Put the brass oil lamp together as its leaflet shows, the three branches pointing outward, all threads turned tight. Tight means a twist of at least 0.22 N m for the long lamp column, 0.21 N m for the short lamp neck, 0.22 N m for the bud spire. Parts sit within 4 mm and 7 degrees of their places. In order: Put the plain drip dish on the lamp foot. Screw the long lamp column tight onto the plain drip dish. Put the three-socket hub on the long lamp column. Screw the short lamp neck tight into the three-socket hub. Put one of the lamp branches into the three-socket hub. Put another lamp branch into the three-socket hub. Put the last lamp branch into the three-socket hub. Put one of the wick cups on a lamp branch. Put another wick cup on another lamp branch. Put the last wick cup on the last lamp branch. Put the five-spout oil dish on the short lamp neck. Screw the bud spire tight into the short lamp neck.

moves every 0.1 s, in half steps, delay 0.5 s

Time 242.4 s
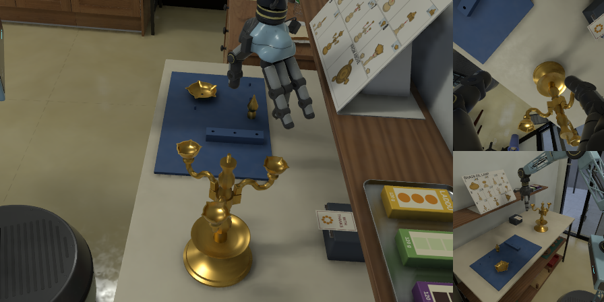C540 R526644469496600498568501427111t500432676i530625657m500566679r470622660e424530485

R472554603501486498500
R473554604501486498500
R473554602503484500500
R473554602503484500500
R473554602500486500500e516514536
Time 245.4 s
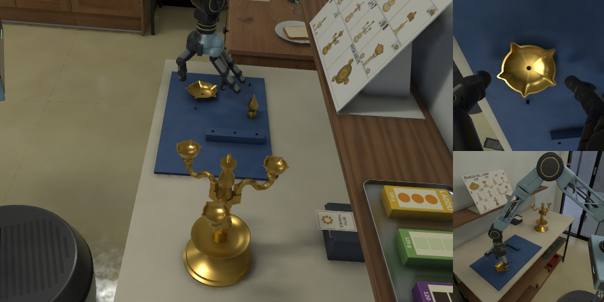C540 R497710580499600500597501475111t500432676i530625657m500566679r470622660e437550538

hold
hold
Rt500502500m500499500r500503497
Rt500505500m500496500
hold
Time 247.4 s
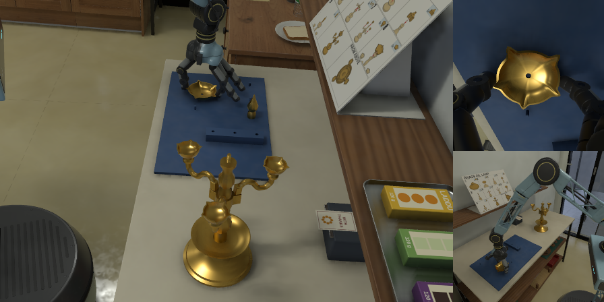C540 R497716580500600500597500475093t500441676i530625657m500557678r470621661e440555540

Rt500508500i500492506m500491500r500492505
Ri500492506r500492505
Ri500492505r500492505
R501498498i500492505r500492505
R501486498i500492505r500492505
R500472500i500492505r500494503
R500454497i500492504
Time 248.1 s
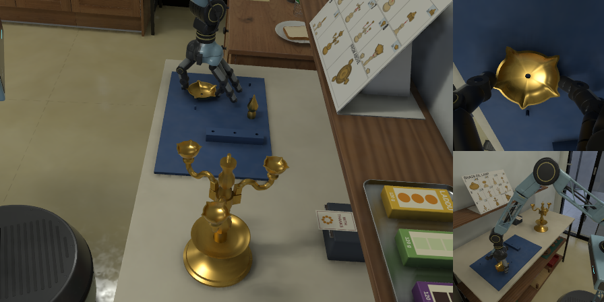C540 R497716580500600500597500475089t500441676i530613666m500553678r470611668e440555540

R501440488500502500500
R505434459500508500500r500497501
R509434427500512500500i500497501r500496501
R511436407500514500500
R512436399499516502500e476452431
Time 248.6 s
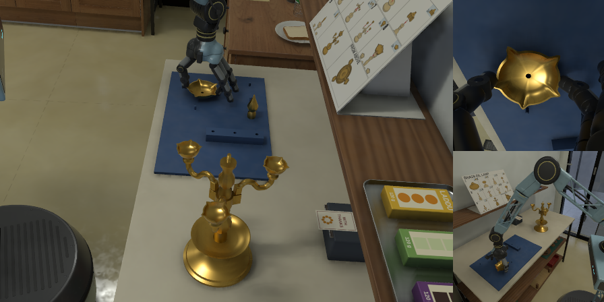C540 R497714580500600500597500475089t500442676i530603673m500554678r470600674e439553539

R513434398500518503500e475456429
R512434395502518501500e470458436
R511434397500516500500e467460441
R510436398499516502500
R513436398499516502500
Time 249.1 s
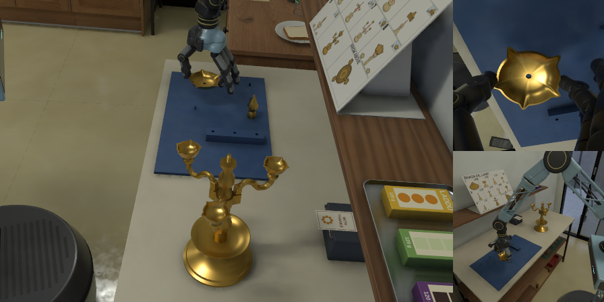C540 R499697567501600500595500468088t500442676i530596676m500554678r470595676e432541529

R513436398499518502500
R513434398499518502500
R513434398500516500500
R513436398500516500500
R511436397499516502500
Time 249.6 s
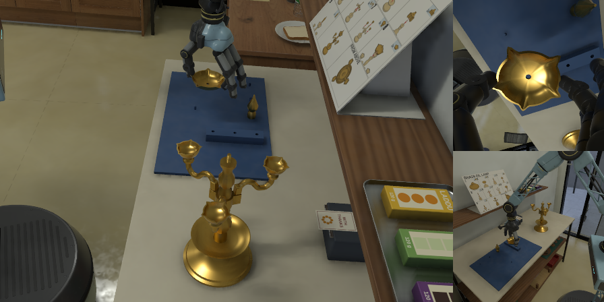C540 R501680539500600501588500453088t500442676i530595676m500554678r470595676e424529512

R513436398499518502500
R513436398500518500500
R514440393500516500500
R513444391499516502500e488496462
R513450391499518502500
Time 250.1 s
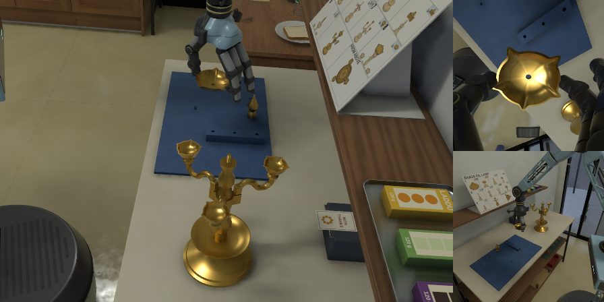C540 R505661509500600501579500439088t500443676i530595676m500554678r470595676e413521499

R513456388500520500500
R513462388500518500500
R513468383499518502500
R515474382499520502500
R513480381500520500500
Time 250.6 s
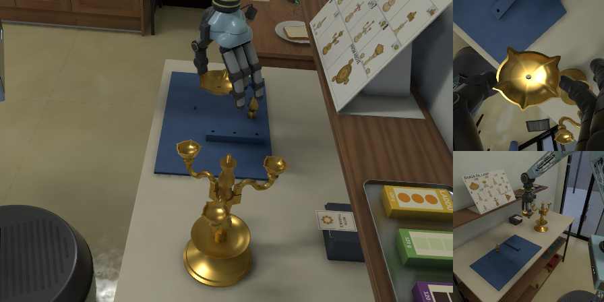C540 R508646484500600501569501428088t500443676i530595676m500554678r470595676e409518491

R513486381500520500500
R513490383500518500500
R514496396500516500500
R511498411498516499500e519524457
R506498435498512499500
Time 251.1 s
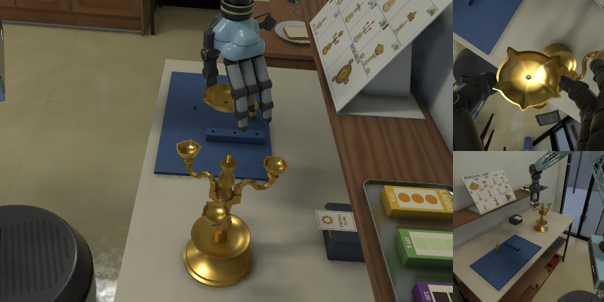C540 R511637453499600501555501417088t500443676i530595676m500554678r470595676e410521482

R504498458498506499500
R501498481
R501500496
hold
hold
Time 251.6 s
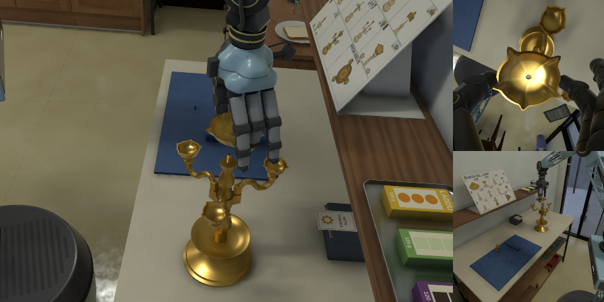C540 R514635424499600502541502409088t500443676i530595676m500554678r470595676e416528470

R488506499500500497500
R481514496499500494500
R484518495
R494516498
R502516501498502499500
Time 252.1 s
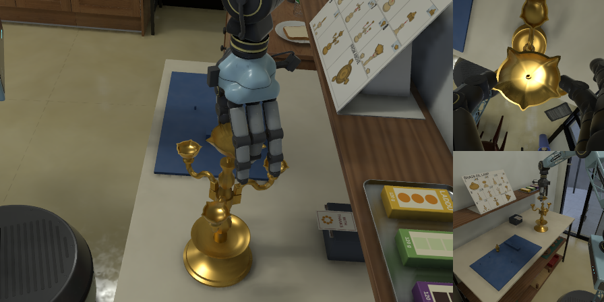C540 R515635418500600501538501408088t500443676i530595676m500554678r470595676e417529467

R499512502
hold
R500500500
hold
hold
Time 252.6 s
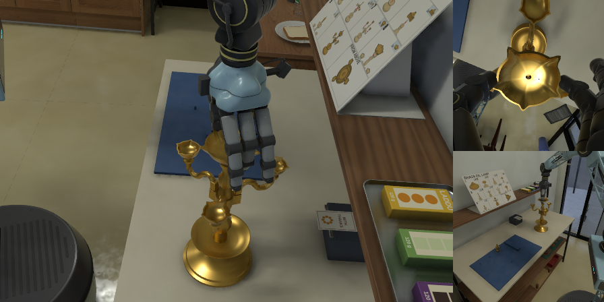C540 R513639417502600501538500408088t500443676i530595676m500554678r470595676e416528467

R500508500
R500518500
R500520500
R499512502
R499506502
hold
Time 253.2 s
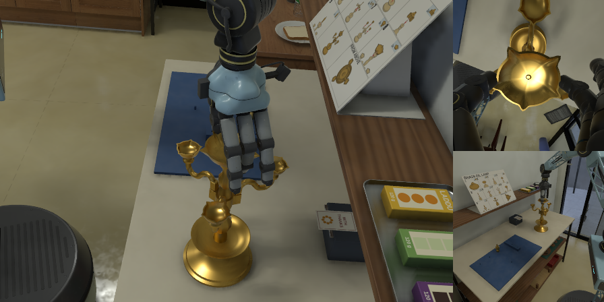C540 R512640417503600500538499407088t500443676i530595676m500554678r470595676e416528468

hold
hold
hold
hold
hold
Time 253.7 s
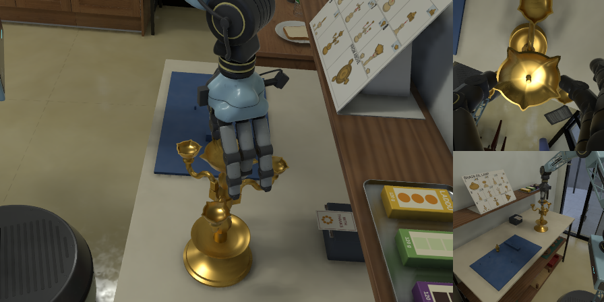C540 R512644418503600500538499407088t500443676i530595676m500554678r470595676e417529467

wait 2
R500498500t500507499
Rt500502500m500496500
Rt500499500m500501500
hold
Rt500499500m500501500
Rt500499500m500501500
Rt500497501i500502499m500502500r500502499
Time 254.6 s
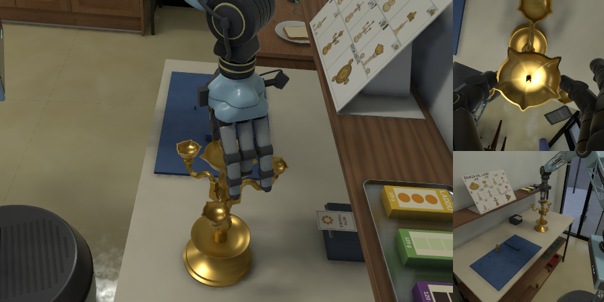C540 R512644418503600500538499407087t500443676i530595676m500553678r470595676e417529467

Rt500496501m500503500
hold
R500498500t500499500
R498488499t500496500i500512494m500503500r500512494
R498474499t500494500i500516491m500506500r500516491
R497456500t500492500i500516490m500508500r500521488
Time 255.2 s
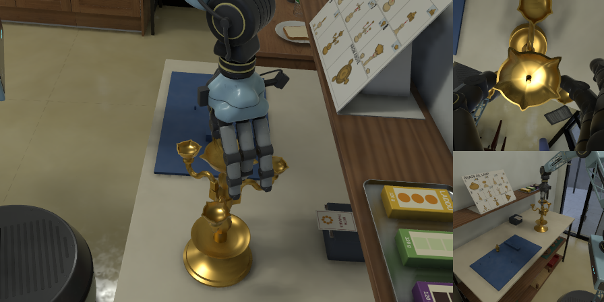C540 R512644417503600500538499407092t500441676i530595676m500556678r470595676e417529467

R499448502t500494499i500516489r500517488
R499454502i500512491r500512491
R498470499t500499499i500509493r500505495
R501484498t500502500i500505496r500503497
R500494500
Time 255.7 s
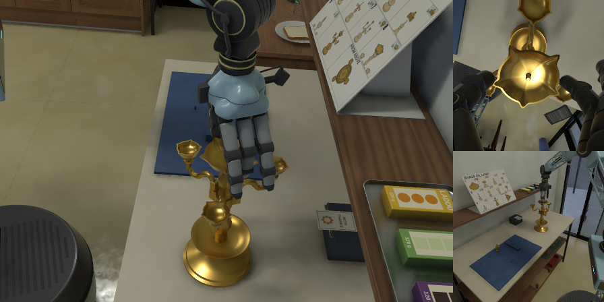C540 R512641417503600500538499407101t500436677i530606671m500560679r470605671e416528467

Rt500502500r500506495
hold
R500500503500498500500t500502500m500500499
R502500514500490500500t500505500m500496500
R505500531500482500500t500508500m500493500
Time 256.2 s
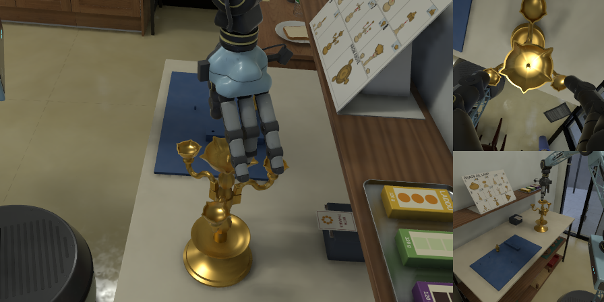C540 R512632417503600500538499407112t500430676i530623658m500566679r470619662e413526469

R510500554500470500500t500510500m500490500
R513500577499458502500t500509500m500489500
R516504596499446502500t500507500m500489500
R520510611499436502500t500505500m500488500
R521516617498432499500t500506500m500488500
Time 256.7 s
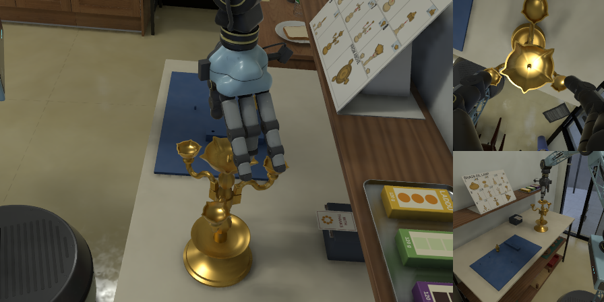C540 R512632418503600501540499409109t500433676i530625657m500565678r470624658e413525469

R521524617498434499500t500507500m500488500
R519530616500434500500t500508500m500490500
R520536614499434502500t500510500m500495500e518510513
R520542611499436502500t500511500m500496500
R518548610500438500500t500501500
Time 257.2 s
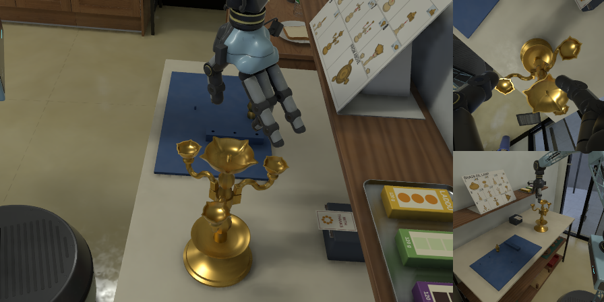C540 R517633443502600500579499439080t500444676i530624657m500548678r470624657e412523476

R520556609502440501500t500507499i500498501m500485497r500498501
R519560603500442500500t500502500i500500499m500499500r500500499
R518564600500442500500t500505500i500501499r500501499
R517564602500442500500t500504500
R519564603501442498500
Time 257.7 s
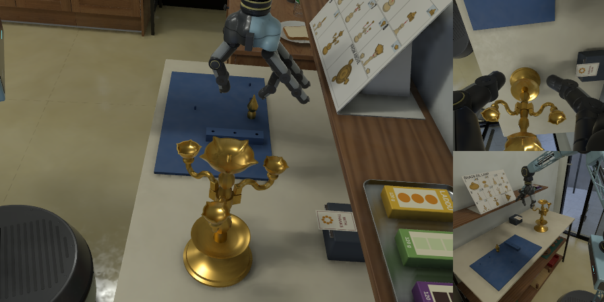C540 R522641470501600499599499490059t500455676i530624657m500537678r470624657e416525480

R517564602501442498500
R516564601500442500500
R517566602500444500500
R517566602500444500500
R517564602501442498500e549558524
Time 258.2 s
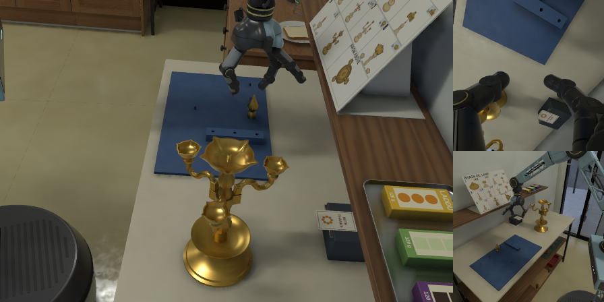C540 R527657499500600500590500544051t500460676i530625656m500534678r470625657e427532485

R518564600501442498500
R518562597500444500500
R515554585500452500500
R511544573501460498500
R509532549501472498500
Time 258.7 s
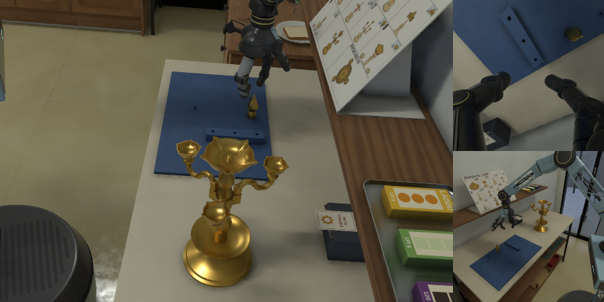C540 R532677528500600499550501587050t500462676i530625657m500535678r470625657e443548494

R506520532501482498500
R503510517501490498500
hold
hold
hold
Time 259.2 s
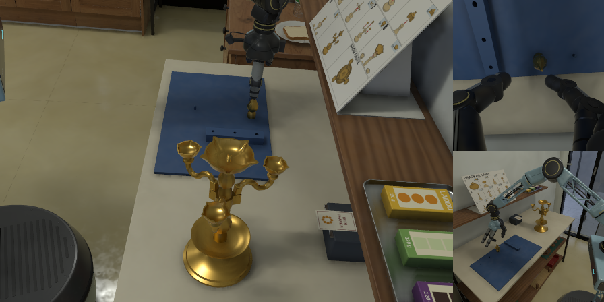C540 R536690550499600499510501600050t500462676i530625657m500535678r470625657e452561501

R500516500
R500532500
R498552499
R498560499
R501554498
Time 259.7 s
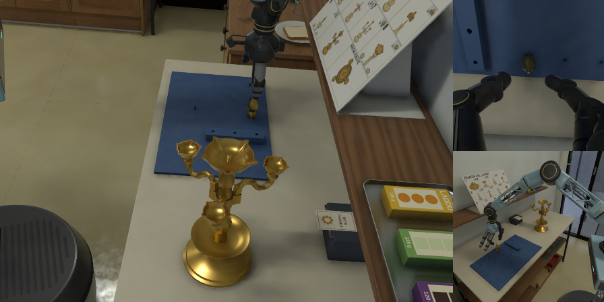C540 R537693554500600500500500600050t500462676i530625657m500535678r470625657e453564503

R501542498
R500530500
R497524500
hold
R500504500
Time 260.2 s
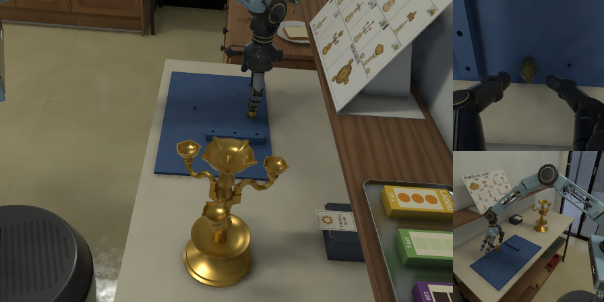C540 R537703554500600500501500600050t500462676i530625657m500535678r470625657e456569504

R500498500
hold
Rt500502500m500498500
Rt500505500m500495500
hold
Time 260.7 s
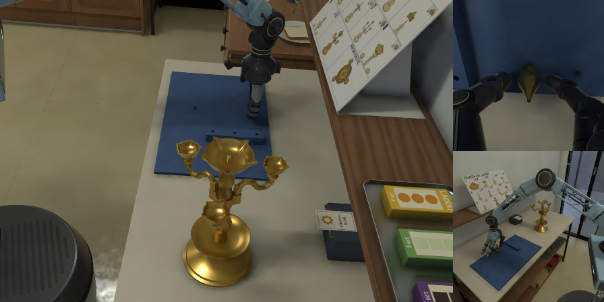C540 R537711554500600500501500600050t500462676i530625657m500535678r470625657e458574505

Rt500505500m500495500
Rt500505500m500495500
Rt500505500m500495500
Rt500505500m500495500
Rt500505500m500495500
Rt500505500m500499500
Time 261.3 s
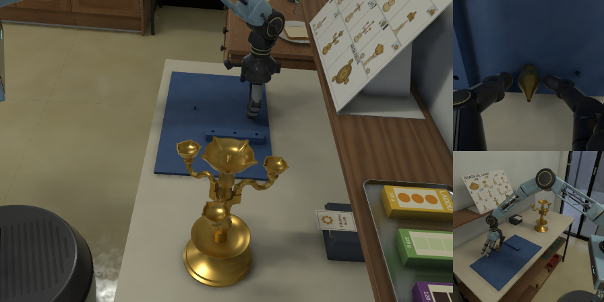C540 R537711554500600500501500600042t500466676i530625657m500531678r470625657e458573505

Rt500501500
Rt500511496i500497503m500481493r500497503
Rt500522491i500493506m500463483r500493506
Rt500531486i500493506m500452474r500493506
Ri500492506m500454475r500492506
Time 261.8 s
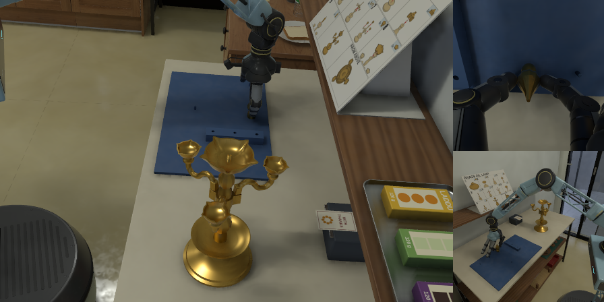C540 R537711554500600500501500600031t500471676i530625657m500526678r470625657e458573505

Ri500492506m500454475r500492506
Ri500492506r500492506
Ri500492505r500492505
Ri500492505r500492505
Ri500492505r500492505
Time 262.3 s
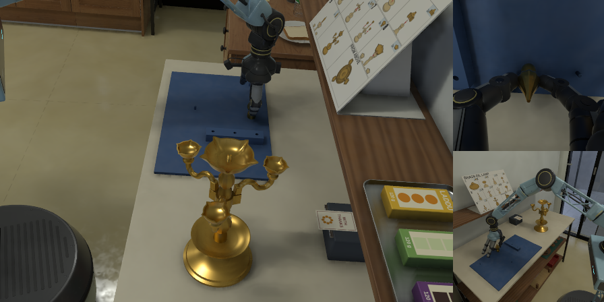C540 R537711554500600500501500600026t500474675i530619662m500523678r470619662e458574505

Ri500492505r500492505
hold
hold
R500484500
R500472500
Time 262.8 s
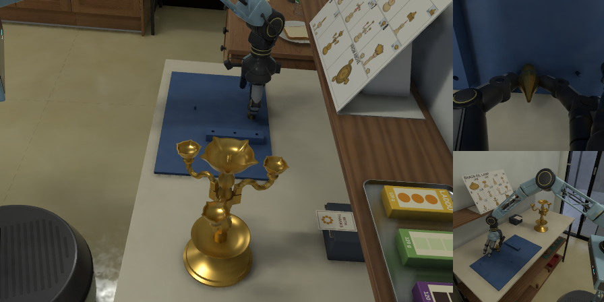C540 R537711554500600500501500600026t500474675i530606671m500524678r470606671e458574505

R500462500
R498460499
R498448493
R497438480500496500500e485466474
R492436450500486500500
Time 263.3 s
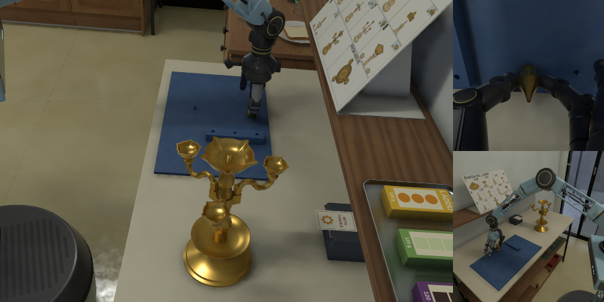C540 R537709554500600500501500600026t500474675i530600675m500524678r470600675e458573505

R487438419502476501500
R482438403502472501500
R482436400500472503500
R483438398499472502500
R483438398499472502500
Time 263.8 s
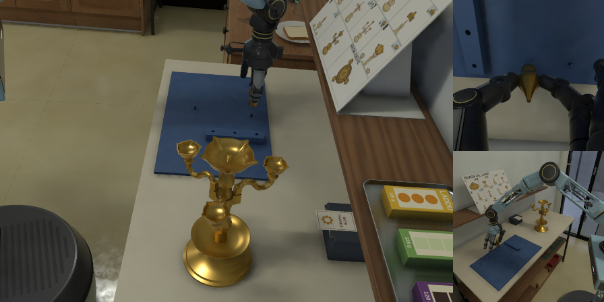C540 R536695549501600500496500600026t500474675i530600675m500524678r470600675e453563499

R483438398500472500500
R483438398502472501500
R483438398500472503500
R483436398499470502500e452474433
R483436401499470502500e452476437
